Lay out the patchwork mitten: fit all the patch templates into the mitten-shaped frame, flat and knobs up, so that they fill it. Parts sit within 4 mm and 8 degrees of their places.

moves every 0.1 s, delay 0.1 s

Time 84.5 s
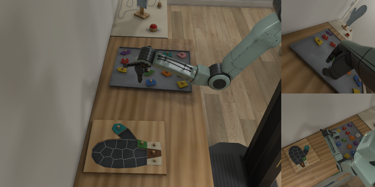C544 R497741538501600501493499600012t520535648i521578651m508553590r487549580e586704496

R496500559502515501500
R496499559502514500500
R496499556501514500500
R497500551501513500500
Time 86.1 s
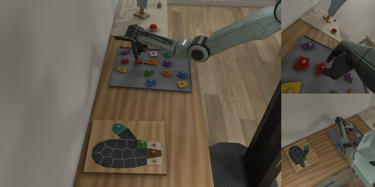C544 R495743587501600502534497594012t520535648i521578651m508553590r487549580e567685520

R501513500t500509500
R500513500t500504500i500496500
R500510500t500503500i500497500
R500506500t500499500i500501500
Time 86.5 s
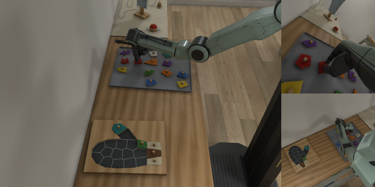C544 R496749587500600502534498594001t520542648i521571650m508553590r487549580e567685520

Rt500501500i500500499m500500498r500500499
R500501500t500502500i500499500m500500497r500500498
Rr500500497
Rm500500498
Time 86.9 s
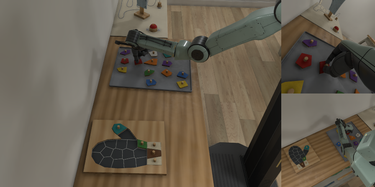C544 R496750587500600502534498594001t519542649i521571650m508553587r487549578e567685520

Rt500502499i500498499
Rt500503499m500500499r500500499
R500500500
R500496500i500498500
R500491499
R501486496500499500500
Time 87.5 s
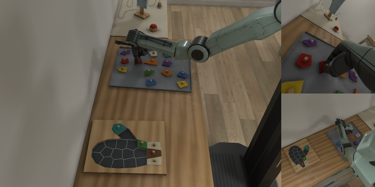C544 R496749587500600502534498594000t519542648i521571650m508553586r487549576e567685520

R500482491500496500500
R501484480500490500500
R501488470500485499500
R502494461500481499500
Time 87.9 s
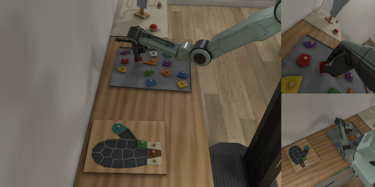C544 R496743582500600502526498596000t519542648i521570650m508553586r487549576e571690517

R502498454500477500500
R502501447500474500500
R502500442500471500500
R503501438499469500500
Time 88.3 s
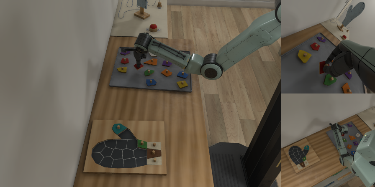C544 R496741563499600503493497600000t519542648i521570650m508553586r487549576e584702506

R503501437499468500500
R502501437499468500500
R502501437499468500500
R502501436499468500500
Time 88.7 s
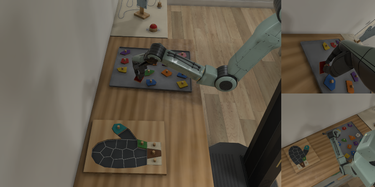C544 R497741535498600503447497585000t519542648i521570650m508553586r487549576e598710496

R502501436499468500500
R502501437499468499500
R502500437499468500500
R502501436498467500500
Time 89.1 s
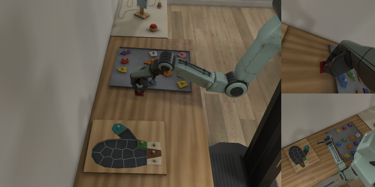C544 R497741507498600502414497550000t519542648i521570650m508553586r487549576e608713491

R502500436498467500500
R502501437499468500500
R502501437499468500500
R502500436498468499500
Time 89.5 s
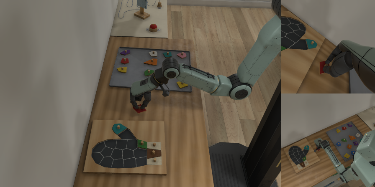C544 R498741479497600501400497503000t519542648i521570650m508553586r487549576e610714488

R502500436498468499500
R502500436498468500500
R502501437498468500500
R502500438499469500500
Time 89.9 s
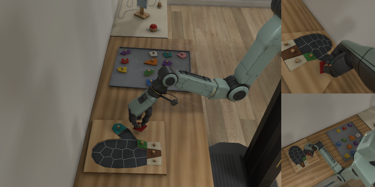C544 R498741451498600500410498456000t519542648i521570650m508553586r487549576e604712484

R502501441499470499500
R502503446498473499500
R501505456498478500500
R501507468499484500500
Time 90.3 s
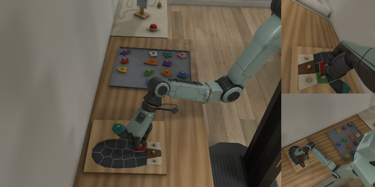C544 R499742425499600499438499421000t519542648i521570650m508553586r487549576e594707477

R500508481499490500500
R500507490499495500500
R500505496
R500504499499500500500
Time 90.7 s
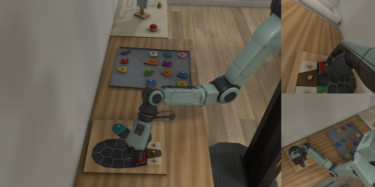C544 R499745416499600499453498412000t519542648i521570650m508553586r487549576e589705473

hold
hold
hold
R501501500499501500500
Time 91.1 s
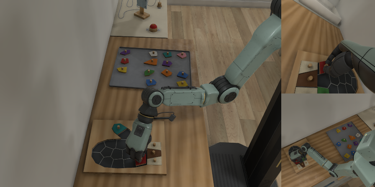C544 R499746415499600498453498412000t519542648i521570650m508553586r487549576e589705474

R502502501
R501504501
R500505500
R501505499
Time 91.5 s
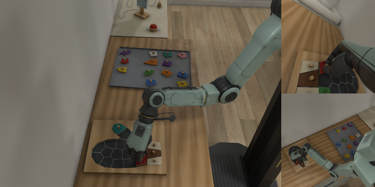C544 R500747415499600497452497412000t519542648i521570650m508553586r487549576e590705474

R501504498t500501500
R501503499i500499500
Rt500499500i500501500
hold
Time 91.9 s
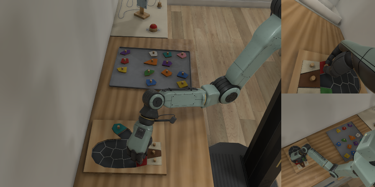C544 R500749415499600497452497412001t519542649i521571650m508553586r487549576e591705474

Rt500499500i500501500
Rt500499500i500502500
Rt500497500
Ri499502500
Rt500497500
Ri500501500
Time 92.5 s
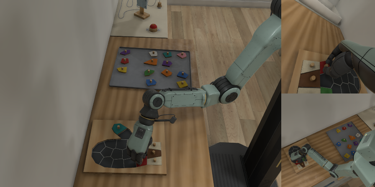C544 R500749415499600497452497412005t519539648i521573650m508553586r487549576e591706474

R500496500t501494500i500504500m500500501r500500501
R500492501t501494500m500500502r500500502
R501487503500501500500t500497500r500500503
R504485508500503500500m500500502
R508486520500506500500m500500502
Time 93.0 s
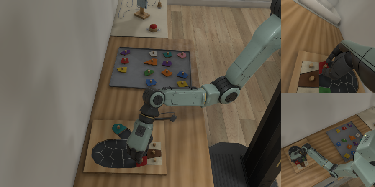C544 R500746415499600497452497412012t520533648i521577650m508553587r487549578e591706474

R514489534500509500500t500501500
R518494546500512500500r500499501
R521499553500515500500
R523501557500516499500
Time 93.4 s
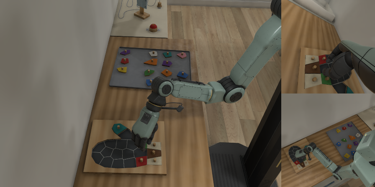C544 R506741429498600497440496420011t519534648i521577650m508553589r487549579e600710480

R523501558501516499500
R523501557501516499500
R523501557501516499500
R523502558501516499500
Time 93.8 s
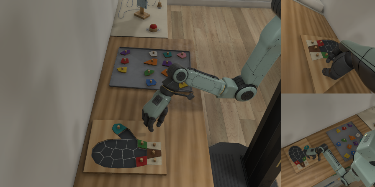C544 R516741454497600497423496437011t519535648i521577650m508553589r487548580e618716488

R523501558501515499500
R523501558501516499500
R523501558501516499500
R522501557501516499500
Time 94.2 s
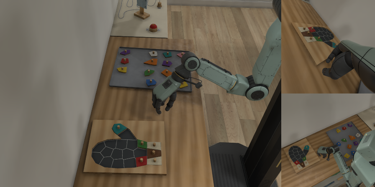C544 R527741480497600497410496457011t519535648i521577650m508553589r487548580e633717490

R522501557502516499500
R523502558502516499500
R523501558501516499500
R523501558501516499500
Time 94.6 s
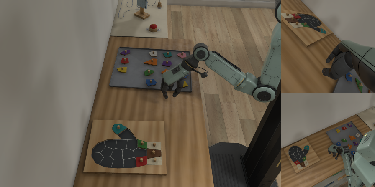C544 R537741505497600498402496480011t519535648i521577650m508553589r487548580e642717487

R522501558502516499500
R522501558502516499500
R522501558501516499500
R522502555501516499500
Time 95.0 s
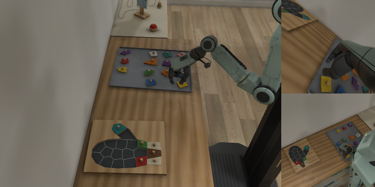C544 R548741530496600499400496505011t519535648i521577650m508553589r487548580e642717484

R520502550502514499500
R516502541502512499500
R512504531501509499500
R507505520501505499500
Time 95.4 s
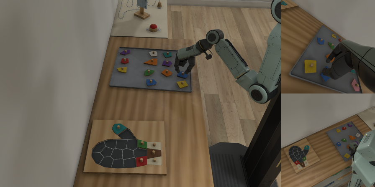C544 R557742551496600500403496526011t519535648i521577650m508553589r487548580e639717485

R503504511501503499500
R501503505
hold
R500501500
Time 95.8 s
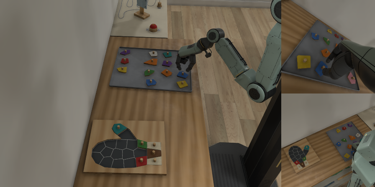C544 R559743557497600500405497531011t519535648i521577650m508553589r487548580e637717487

hold
hold
hold
R500505501t500503500i500496500
R499510501501500500500t500506500i500495500
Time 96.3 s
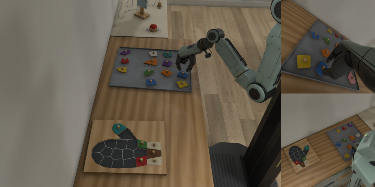C544 R559744557497600500405497531011t519535648i521577650m508553589r487548580e637717487

R499512500t500504500i500494500
R500512500t500504500i501494500
R500509500t500504500
R500505500
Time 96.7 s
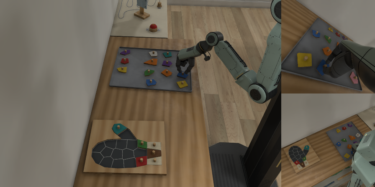C544 R559749558498600501405497531003t520540648i521571650m508553589r487548580e638717485

R500502500t500500499
R500501500t500500499i500496499m500500499r500501498
Rt500501500i500495499m500500497r500501497
Rt500502500i500496499
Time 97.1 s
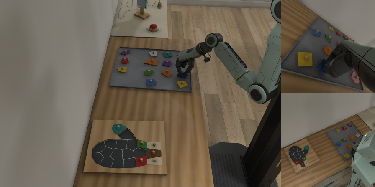C544 R559750558497600501405497531001t519540648i522569651m508553589r487548579e639717485

Rt500503500r500500498
Ri500498499m500500499
R500500500
R500496500m500500499
R500491500
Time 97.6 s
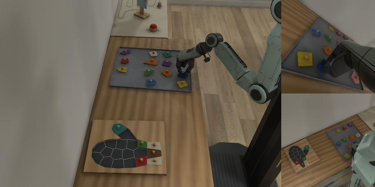C544 R559750558497600501405497531001t519541649i522568650m508553586r487549576e639717485

R498486497
R496482492500499500500
R491483479500497500500
R484487466499495500500
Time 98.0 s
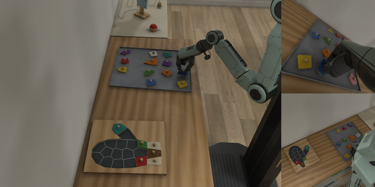C544 R558745557497600501405497531001t519541649i522568650m508553586r487549576e638717486

R480494456499494500500
R477498449500493500500
R476500446500493500500
R476500446499493501500
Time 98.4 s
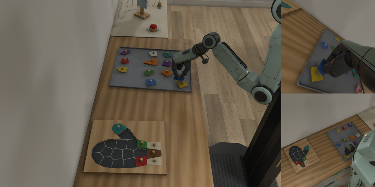C544 R549741538498600502402498522001t519541649i522568650m508553586r487549576e642717484

R476500447499492501500
R476500447499492501500
R476500447498493501500
R476500447498493501500
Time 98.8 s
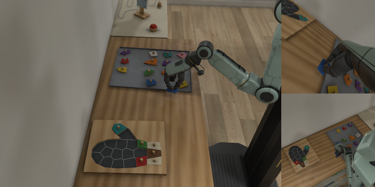C544 R538741514498600502401498511001t519541649i522568650m508553586r487549576e644717486

R475500446499492500500
R474500444499492500500
R473500443499492501500
R473500442499492501500
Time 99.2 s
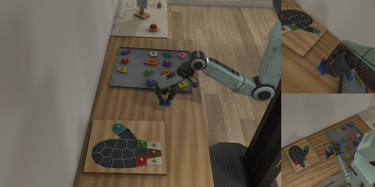C544 R527741490498600501400498500001t519541649i522568650m508553586r487549576e638717489

R474499442499492500500
R473499442498492500500
R473500442498492501500
R473500442499492501500
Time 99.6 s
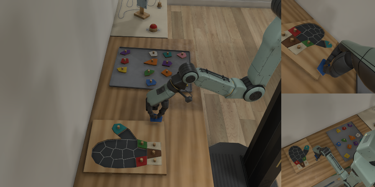C544 R515741465498600500401498488001t519541649i522568650m508553586r487549576e624716487

R474499443499492501500
R475500446499492500500
R478502452499493500500
R482505462499495501500
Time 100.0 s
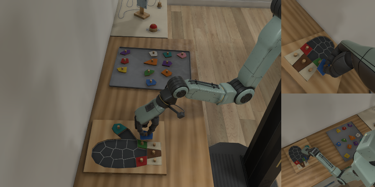C544 R503741440498600500403498476001t519541649i522568650m508553586r487549576e608713480

R487507473499496501500
R492508484
R495507493
R498506498
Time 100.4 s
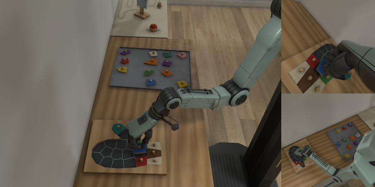C544 R497743427498600500405498470001t519541649i522568650m508553586r487549576e601710474

R499504500
hold
hold
R500500500
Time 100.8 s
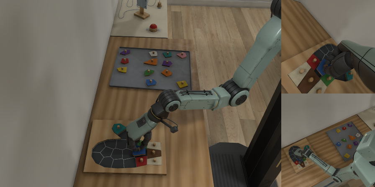C544 R497745426498600499405497470001t519541649i522568650m508553586r487549576e601710474

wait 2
R500502500500499499500
R500504500501499497500
R500505500
R500506499
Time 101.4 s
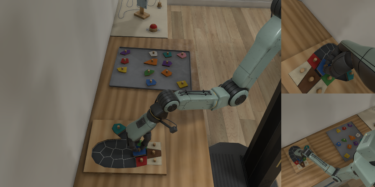C544 R497747426500600500405500470001t519541649i522568650m508553586r487549576e601710474

R501505500
R502503500
R503502500
R503501500i500498500
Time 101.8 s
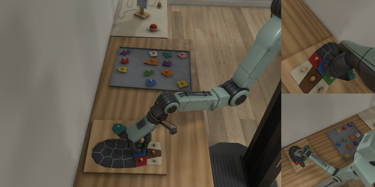C544 R497748426500600500405500469001t519541649i522568650m508553586r487549576e601710474

R502501501t500501500i500499500
R501501501t500499500i500500499
Ri500501500
Rt500499500i500501500
Rt500499500i500502500
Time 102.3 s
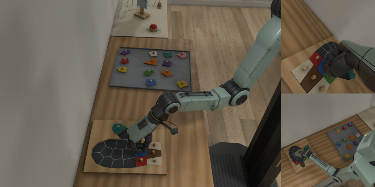C544 R498749426500600500405500469003t519539649i522569650m508553585r487549576e602710475

Rt500497500i499504500
Rt500497500i499504500
Rt500498500
R500499500t501500500
R500496500t500498500i499507500m500500501r500500501
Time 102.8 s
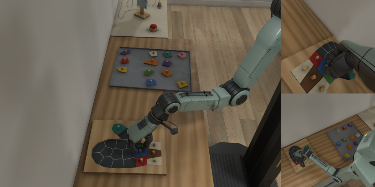C544 R498749426500600500405500469007t519537649i521573650m508553586r487549576e602710475

R500492500i499505500m500500502r500500502
R501487503t500498500m500500502r500500503
R503485508m499500502
R505486521500501500500m499500502
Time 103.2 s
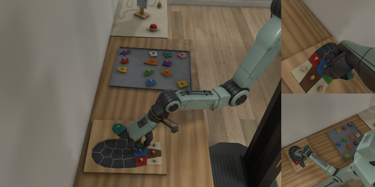C544 R498746427500600500405500469011t519535649i520578650m508553587r487549578e601710475

R508489534500502500500
R511494546500502500500
R513499554500502500500
R514500558
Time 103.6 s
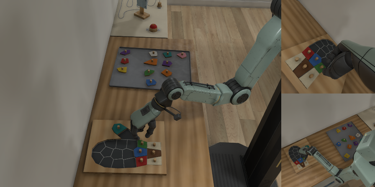C544 R502741441499600500404499472011t519535649i520578650m508553589r487549579e607713480

R514500558500502500500
R514501558501503500500
R514501558501502499500
R514501558501502499500
